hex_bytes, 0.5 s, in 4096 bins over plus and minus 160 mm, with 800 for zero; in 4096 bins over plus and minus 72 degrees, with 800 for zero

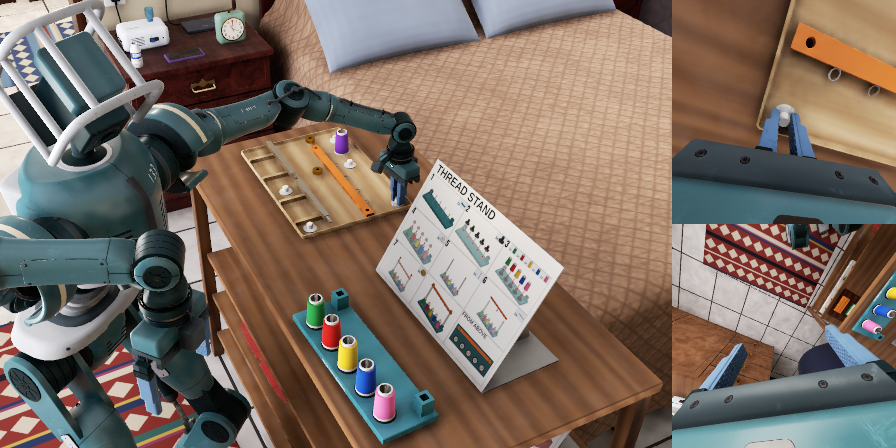R -222 850 782, 0 100 0, 43 0 90, 110. L 156 1198 1710, 0 100 0, -52 0 85, 15. Base. Camera 1220, 0 60 80, 100 0 0

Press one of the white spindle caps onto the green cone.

8008008008008008000008AE7B8603800800800FFF800800800
